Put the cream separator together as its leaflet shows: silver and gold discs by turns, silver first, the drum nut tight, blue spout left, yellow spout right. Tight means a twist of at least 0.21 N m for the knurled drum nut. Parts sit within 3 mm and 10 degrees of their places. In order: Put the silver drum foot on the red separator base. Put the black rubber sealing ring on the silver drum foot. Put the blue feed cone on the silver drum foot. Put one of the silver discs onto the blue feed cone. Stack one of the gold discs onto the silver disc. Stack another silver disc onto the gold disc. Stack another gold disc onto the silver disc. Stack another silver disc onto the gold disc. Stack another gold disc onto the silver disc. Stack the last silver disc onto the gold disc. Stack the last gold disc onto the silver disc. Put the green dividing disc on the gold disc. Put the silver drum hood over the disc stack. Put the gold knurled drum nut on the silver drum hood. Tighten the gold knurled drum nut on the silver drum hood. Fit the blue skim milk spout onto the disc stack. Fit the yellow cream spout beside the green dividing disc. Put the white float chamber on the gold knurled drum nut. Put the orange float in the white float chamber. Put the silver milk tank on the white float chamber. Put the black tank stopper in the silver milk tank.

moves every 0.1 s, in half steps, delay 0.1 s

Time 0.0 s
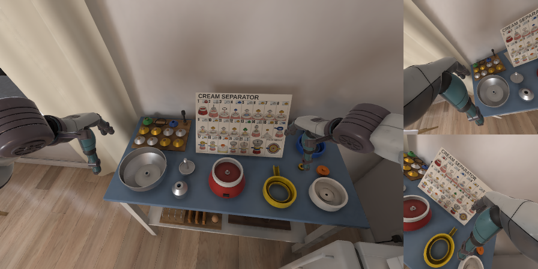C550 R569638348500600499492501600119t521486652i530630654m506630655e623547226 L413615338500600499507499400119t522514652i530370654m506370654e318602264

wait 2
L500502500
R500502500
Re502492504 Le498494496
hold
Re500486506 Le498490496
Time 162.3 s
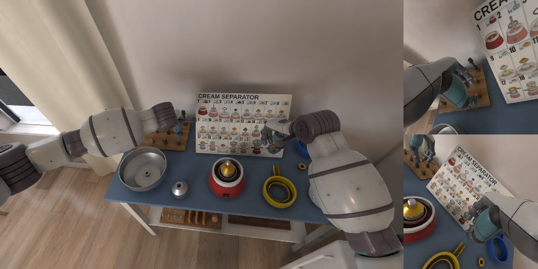C550 R553656365500600500476500597027t521535653i534582654m509581654e583633234 L454672404499600501515501401032t521468654i534416655m509416655e358604317

L423514571501490498500e484494500
L423512573503490500500e487492499
L423512573503490500500e493492502
L423514571500490500500e497492503
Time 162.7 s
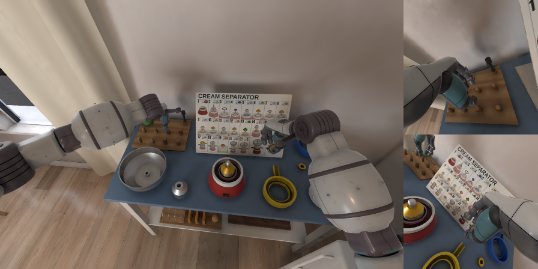C550 R553656365500600500476500597027t521535653i534582654m509581654e583633234 L437675419499600501521501402032t521468654i534416655m509416655e356603317

L424514569500490500500e502494504
L424512572503490500500e509492505
L424512572503492500500
L427512569503492500500
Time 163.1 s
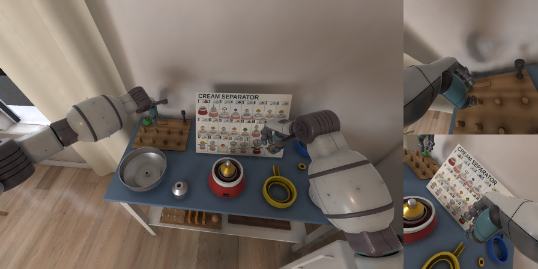C550 R553656365500600500476500597027t521535653i534582654m509581654e583633234 L420678435500600500528500404032t521468654i534416655m509416655e358601319

L435518560503492500500
L456522541503494500500
L477524523503496503500
L495518509
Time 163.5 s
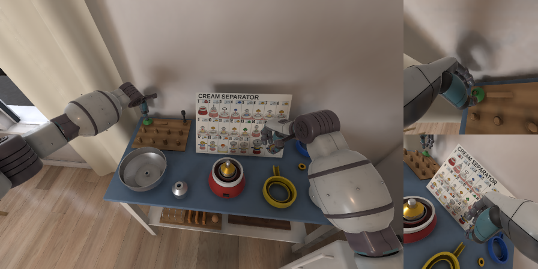C550 R553656365500600500476500597027t521535653i534582654m509581654e583633234 L407682446500600501533500406032t521468654i534416655m509416655e364601320

hold
hold
hold
hold
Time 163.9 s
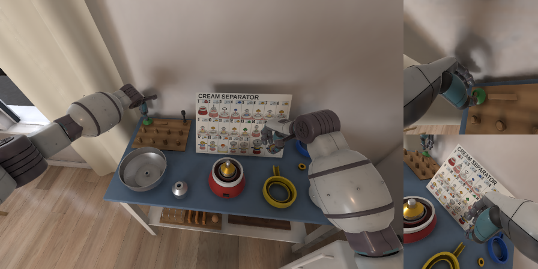C550 R553656365500600500476500597027t521535653i534582654m509581654e583633234 L407683446499600501533502406032t521468654i534416655m509416655e365601320

L500500500
hold
hold
L500512500
L502526501
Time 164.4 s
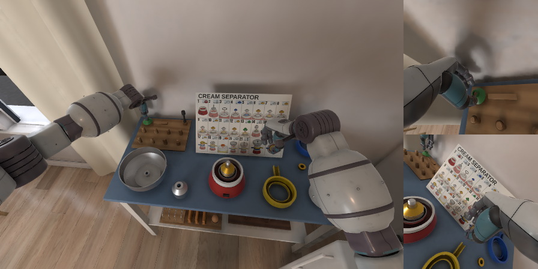C550 R553656365500600500476500597027t521535653i534582654m509581654e583633234 L407684446499600502533502406032t521468654i534416655m509416655e365602320

L502534501
L502528501
L500516500
L498506499
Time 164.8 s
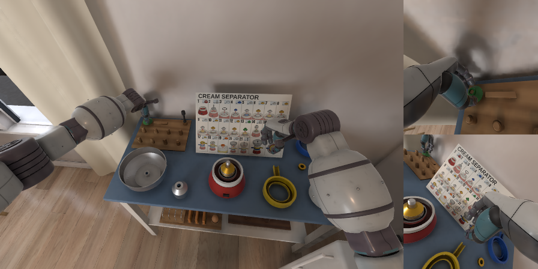C550 R553656365500600500476500597027t521535653i534582654m509581654e583633234 L407690447499600501533502406032t521468654i534416655m509416655e369604320

hold
hold
hold
hold
hold
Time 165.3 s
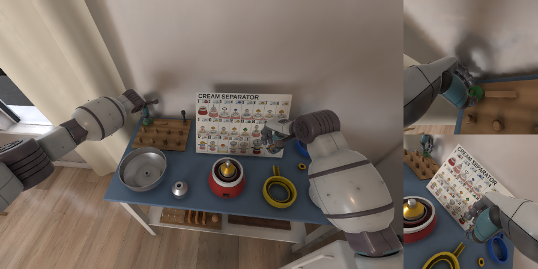C550 R553656365500600500476500597027t521535653i534582654m509581654e583633234 L407690446499600502533502406032t521468654i534416655m509416655e369604320

Lt500495500i500504500m500504500
Lt500491500i500508500m500508500
Lt500493500i500510500m500510500
Lt500494500i500506500m500506500
Lt500499499i500501499m500501499
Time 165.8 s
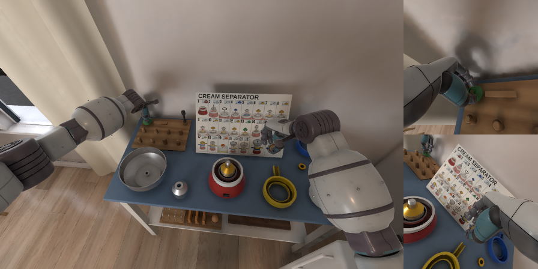C550 R553656365500600500476500597027t521535653i534582654m509581654e583633234 L407690446499600502533502406018t522462654i534424655m509424655e369604320

Lt500495498i499501499m500502498
Lt500492498i499503499m500503498
hold
hold
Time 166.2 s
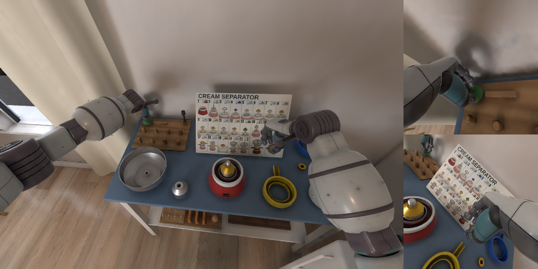C550 R553656365500600500476500597027t521535653i534582654m509581654e583633234 L407690446499600502533502406016t522460653i534424655m509424654e369604320

hold
L500486500
L503468497e478482504
L512452489500502500500
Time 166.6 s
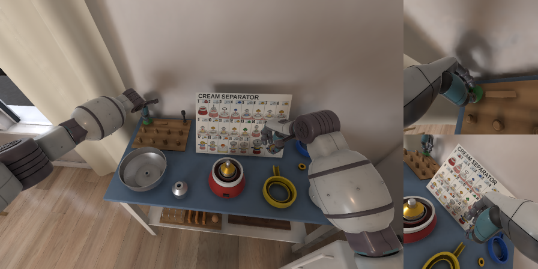C550 R553656365500600500475500597027t521535653i534582654m509581654e583633234 L407687446499600502533502406016t521460653i534424655m509424654e366602320

L528452474498504499500
L551462454498508499500
L567472439500510500500
L575478430500510500500e470502492
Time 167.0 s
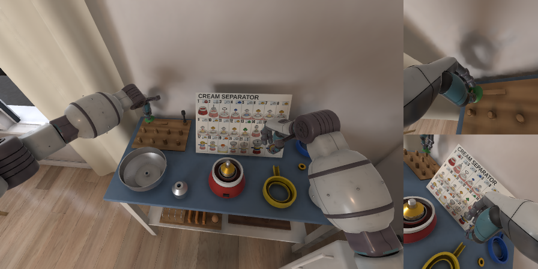C550 R553656365500600500476500597027t521535653i534582654m509581654e583633234 L417679437499600502529502404016t521460653i534424655m509424654e358602318

L579476428498512499500
L577476429497512500500
L579478428497512500500
L579478428497512500500e500500500
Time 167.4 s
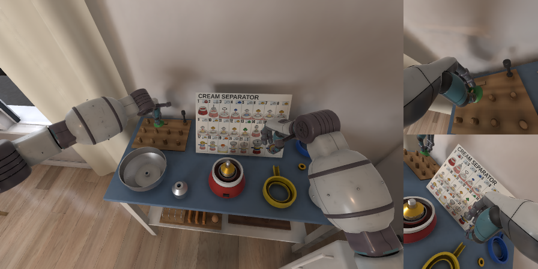C550 R553656365500600500475500597027t521535653i534582654m509581654e583633234 L434673422499600503520503402016t521460653i534424655m509424654e354602317

L579478428497510500500e506498502
L577478429498510499500e511500502
L579478428498512499500e514502502
L579476428497512500500e519502506
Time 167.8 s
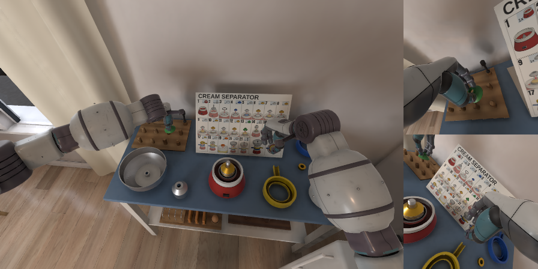C550 R553656365500600500476500597027t521535653i534582654m509581654e583633234 L448669409500600503514503401016t521460653i534424655m509424654e355602317

L579478428497512500500e524504505
L579480428499512502500e527504505
L577476429499510502500e532500506
L577480427497510500500e536502507
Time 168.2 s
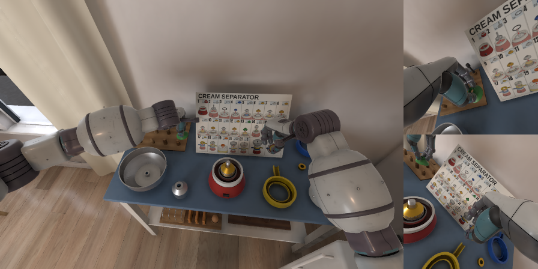C550 R553656365500600500475500597027t521535653i534582654m509581654e583633234 L465664393499600503505503400016t521460653i534424655m509424654e359603318

L576478428498512499500e536502507
L577476429500512500500e540500509
L576478428499510502500e546500508
L579478428499512502500e550500506
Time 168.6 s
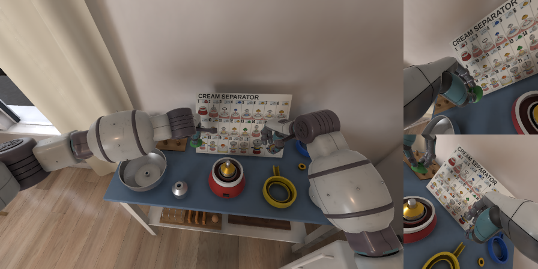C550 R553656365500600500476500597027t521535653i534582654m509581654e583633234 L484659376500600502496502400016t521460653i534424655m509424654e370604320

L577476429500512500500e553500506
L576478428498510499500e554500505
L576478428497510500500e557500505
L573478431499512502500e558498503
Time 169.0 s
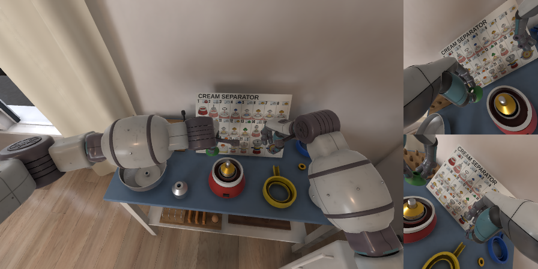C550 R553656365500600500476500597027t521535653i534582654m509581654e583633234 L501653361500600502488502401016t521460653i534424655m509424654e382604321

L568484437500510500500e555500500
L547500456500506500500
L527514475500504500500
L511514491
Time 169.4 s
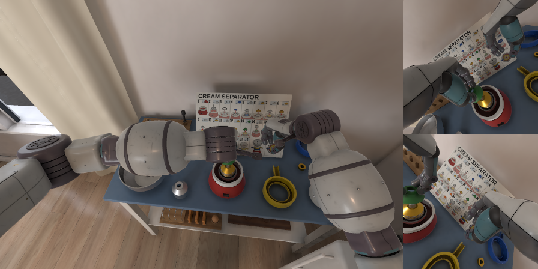C550 R553656365500600500476500597027t521535653i534582654m509581654e583633234 L512653351500600502482502402016t521460653i534424655m509424654e391604321

L501506498
hold
hold
hold
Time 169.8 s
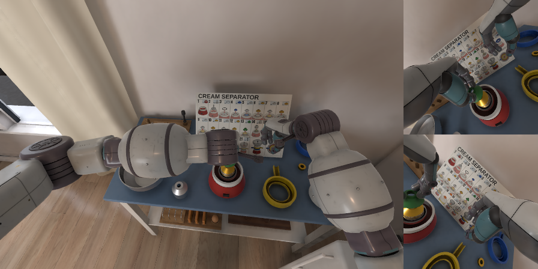C550 R553656365500600500476500597027t521535653i534582654m509581654e583633234 L512654351500600502482502402016t521460653i534424655m509424654e391605321

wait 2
L500502497503500503500
L501502496509500505500
L503500497512500508500
L503502497510500506500
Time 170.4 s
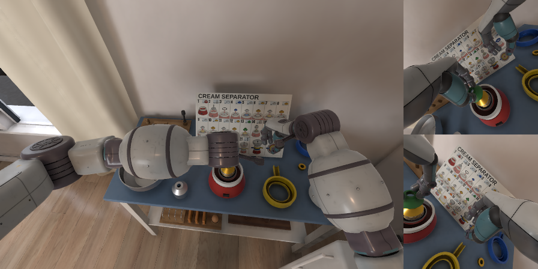C550 R553656365500600500476500597027t521535653i534582654m509581654e583633234 L512654351498600505482504402016t521460653i534424655m509424654e392605321

L501514498506500505500
L500526500
L499536502e500512494
L500542500e497514495
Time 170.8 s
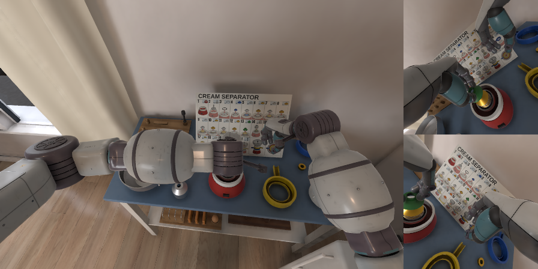C550 R553656365500600500476500597027t521535653i534582654m509581654e583633234 L512658351494599510482508402016t521460653i534424655m509424654e394606321

L500538500e497518492
L500532500e498530485
L500516500e498524487
hold
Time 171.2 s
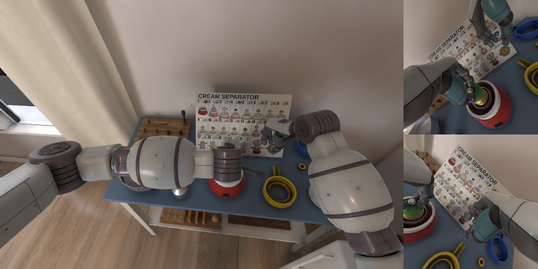C550 R553656365500600500476500597027t521535653i534582654m509581654e583633234 L512665351494599510482508402016t521460653i534424655m509424654e394609319

L500500500
hold
hold
hold
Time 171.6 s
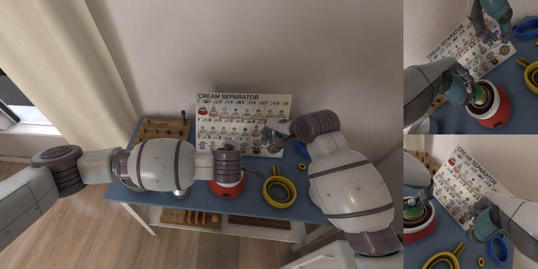C550 R553656365500600500476500597027t521535653i534582654m509581654e583633234 L512666350494599510482508402016t521460653i534424655m509424654e394611318

L500498500t501497499i500502499m500502499
Lt500501500i500501500m500501500
Li500499500m500499500
hold
Lt500501500i500498500m500498500
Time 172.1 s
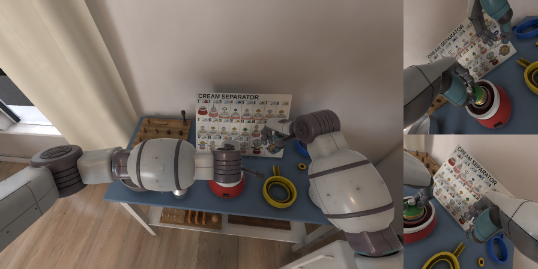C550 R553656365500600500476500597027t521535653i534582654m509581654e583633234 L512665350494599510482508402018t521461653i534423655m509423655e394611318

Li500498500m500498500
Lt500505500i500494500m500494500
Lt500508500i500492500m500492500
Lt500510500i500491500m500490500
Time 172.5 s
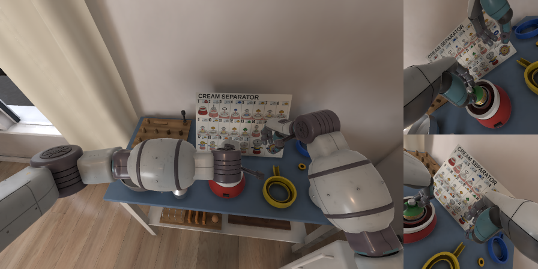C550 R553656365500600500476500597027t521535653i534582654m509581654e583633234 L512665350494599510482508402026t521464653i534419655m509419654e394611318

Lt500511500i500490500m500490500
Lt500511500i500490500m500490500
Lt500511500i500490500m500490500
Lt500511500i500490500m500489500
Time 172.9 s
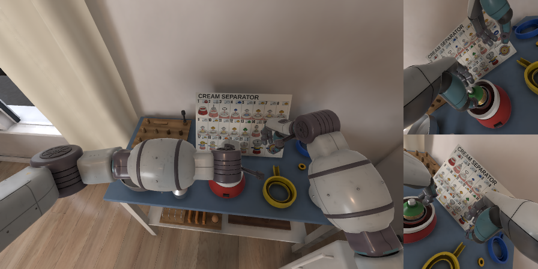C550 R553656365500600500476500597027t521535653i534582654m509581654e583633234 L512665350494599510482508402052t521478653i534406655m509406655e394611318

Lt500511500i500489500m500489500
Lt500508500i500492500
hold
hold
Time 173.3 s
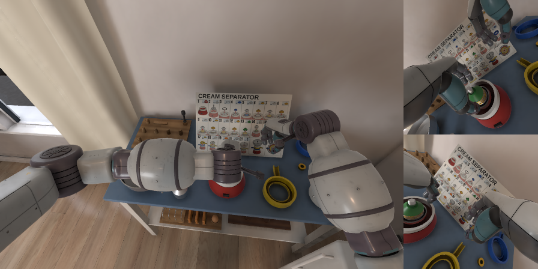C550 R553656365500600500476500597027t521535653i534582654m509581654e583633234 L512665350494599510482508402075t521489654i534395655m509394655e394611318

hold
hold
hold
L500498500
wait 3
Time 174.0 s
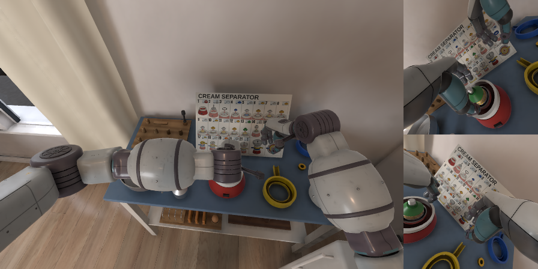C550 R553656365500600500476500597027t521535653i534582654m509581654e583633234 L512665350494599510482508402077t521491654i534393655m509393655e394611318

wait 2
L500492500
L500480500
L489474498500502500500
L466474494498504499500
L440486490497506497500e432492505
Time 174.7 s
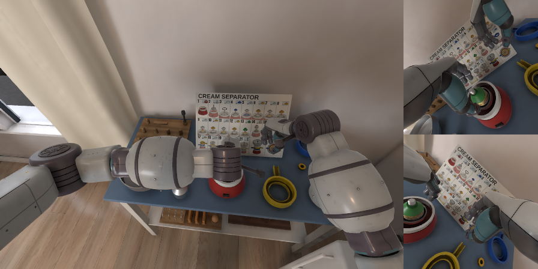C550 R553656365500600500476500597027t521535653i534582654m509581654e583633234 L510661350494599510481509402077t521491654i534393655m509393655e390609319

L417502489494506498500e408496499
L406514487494508498500e394502490
L403518484494510498500e388504485
L404518485494510498500e390500481
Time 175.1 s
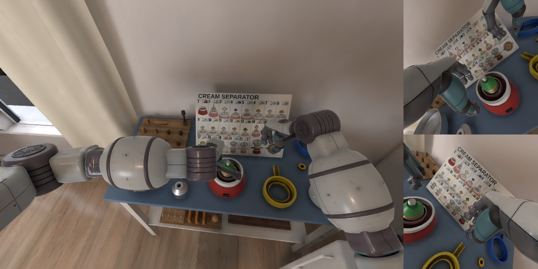C550 R553656365500600500475500597027t521535653i534582654m509581654e583633234 L493661347497600507475506403077t521491654i534393655m509393655e368609317

L404518485494508498500e391498476
L405522484494510498500e393496471
L407532485493510499500e397496463
L420544489494508498500e414502462
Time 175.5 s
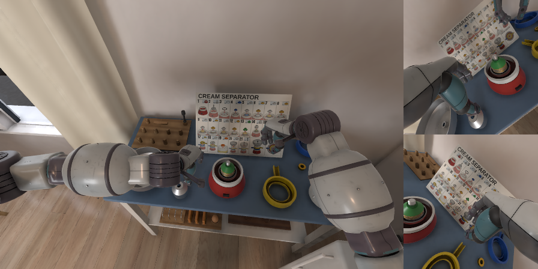C550 R553656365500600500475500597027t521535653i534582654m509581654e583633234 L472666343500600504468504405077t521491654i534393655m509393655e345609310

L440556493e437512463
L464560493497502500500e464520471
L484548497e486516483
L496530502
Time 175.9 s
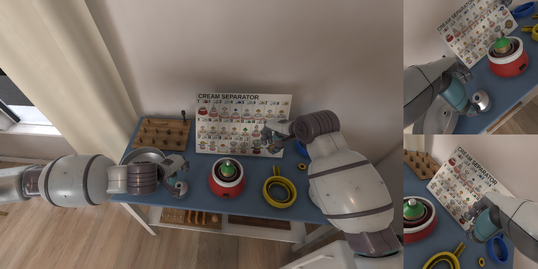C550 R553656365500600500476500597027t521535653i534582654m509581654e583633234 L461677340501600502465502406077t521491654i534393655m509393655e336611304

hold
L500502500
hold
hold
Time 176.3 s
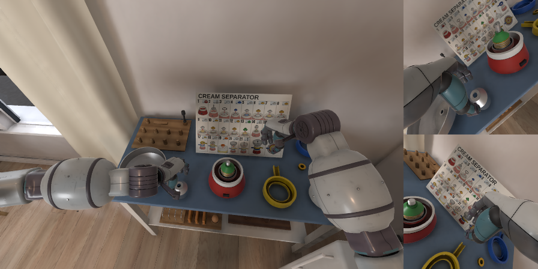C550 R553656365500600500475500597027t521535653i534582654m509581654e583633234 L461680341500600502465502406077t521491654i534393655m509393655e336612303

hold
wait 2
L498516499
L497536497
L497552495
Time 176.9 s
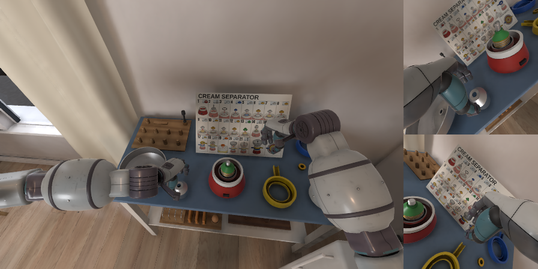C550 R553656365500600500476500597027t521535653i534582654m509581654e583633234 L461684340500600501465501406077t521491654i534393655m509393655e336614302

L497556497e502522486
L497552497e502518489
L498538499e502514491
L500522497
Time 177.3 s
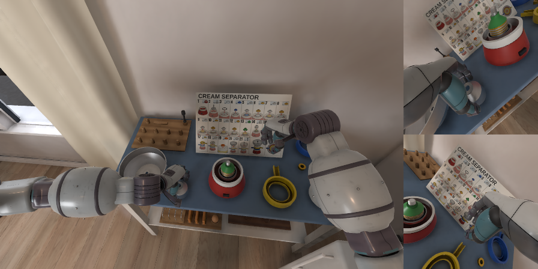C550 R553656365500600500476500597027t521535653i534582654m509581654e583633234 L460694340500600501465501406077t521491654i534393655m509393655e337618300

L500508500
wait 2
Lt500499500i500501500m500502500
Lt500495500i500504500m500505500
hold
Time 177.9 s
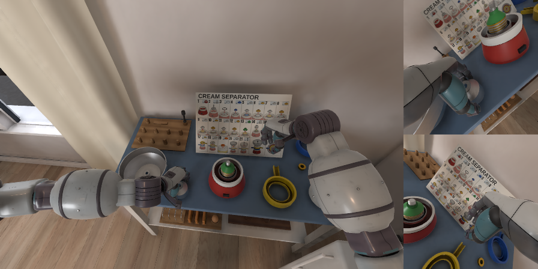C550 R553656365500600500476500597027t521535653i534582654m509581654e583633234 L460695340500600501465502406077t521491654i534393655m509394655e337619299

Li500504500m500505500
Lt500497500i500505500m500505500
Lt500497500m500505500
Lt500497500i500505500m500501500
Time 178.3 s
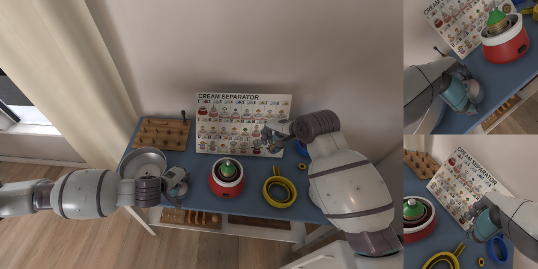C550 R553656365500600500476500597027t521535653i534582654m509581654e583633234 L460695340500600501465502406066t521486654i534399655m509400655e337619299

Lt500501500i500505500m500499500
Lt500497500i500502500m500502500
Lt501488499i499504499m500507499
Lt501479498i499508499m499510498
Lt502478497i499510499m499510498
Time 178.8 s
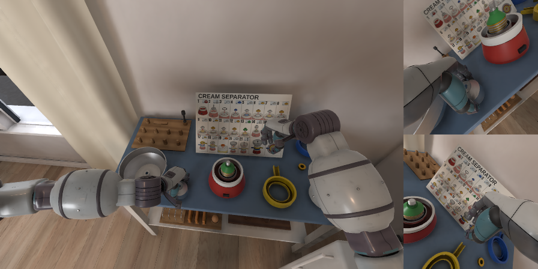C550 R553656365500600500476500597027t521535653i534582654m509581654e583633234 L460695340500600501465501406061t521484653i534402655m509403655e337619299

Lt501477496i499512498m500512497
hold
hold
L500484500t501478497
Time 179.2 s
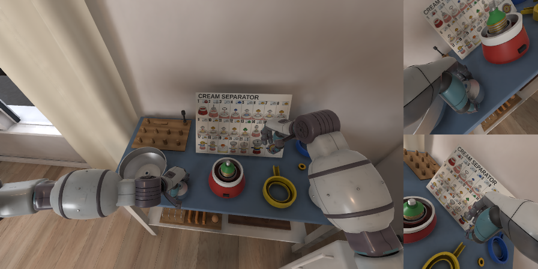C550 R553656365500600500476500597027t521535653i534582654m509581654e583633234 L460695340500600501465502406060t521483653i534403654m509403654e337619299

L500466500
L504450501
L513442501e504474520
L532436506e523474531
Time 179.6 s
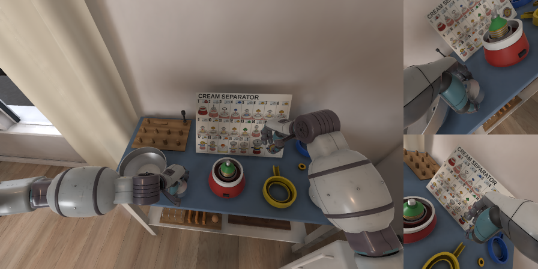C550 R553656365500600500475500597027t521535653i534582654m509581654e583633234 L461687340501600502465502406060t521483653i534403654m509404654e337615302

L552436511e544478538
L569442512e564484540
L581438517e574482540
L585438515e579480540
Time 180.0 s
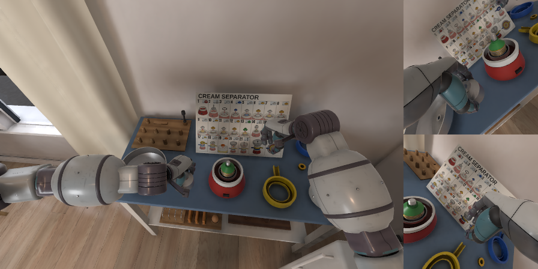C550 R553656365500600500476500597027t521535653i534582654m509581654e583633234 L470676342501600502465502406060t521483653i534403654m509404654e345612308

L583440514e581480538
L582438516e580478536
L582438516e582476531
L582438516e581474526
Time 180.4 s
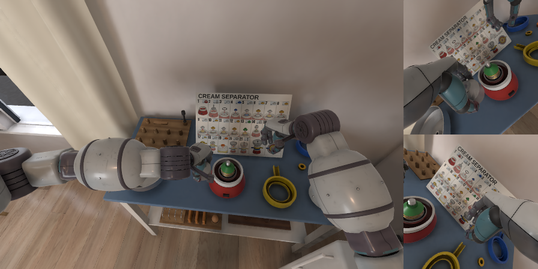C550 R553656365500600500476500597027t521535653i534582654m509581654e583633234 L490661346500600501465501406060t521483653i534403654m509404654e367606318

L582442516e581472523
L579458516e578478517
L570480514e569490509
L544504507e543502500
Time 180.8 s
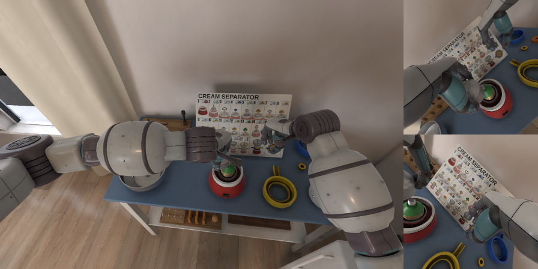C550 R553656365500600500476500597027t521535653i534582654m509581654e583633234 L508651350500600501465501406060t521483653i534403654m509404654e384602322

L519520503e517510496
L502520501
hold
hold
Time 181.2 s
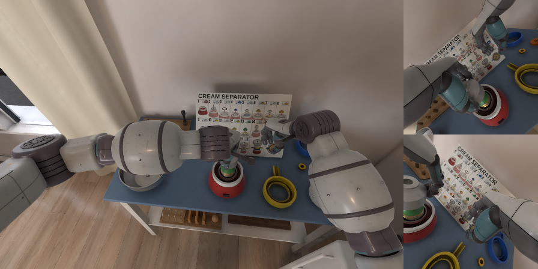C550 R553656365500600500475500597027t521535653i534582654m509581654e583633234 L512654351500600501465501406060t521483653i534403654m509404654e386604322

hold
hold
hold
hold
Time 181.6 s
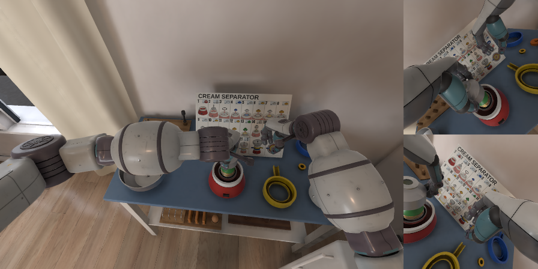C550 R553656365500600500476500597027t521535653i534582654m509581654e583633234 L512654351500600502465502406060t521483653i534403654m509404654e386604322

L502500501
L503504503500500503500
L503516500
L500528500
L500540500
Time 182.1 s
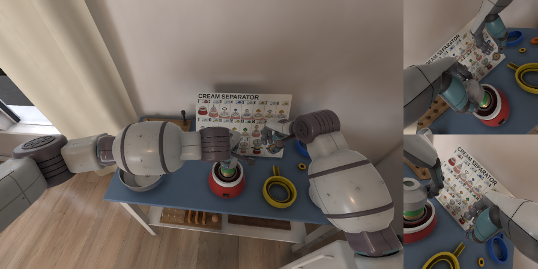C550 R553656365500600500476500597027t521535653i534582654m509581654e583633234 L512656351499600502465501406060t521483653i534403654m509404654e387605321

L499544502e499516492
L498548499e499516492
L500546500
L500542500
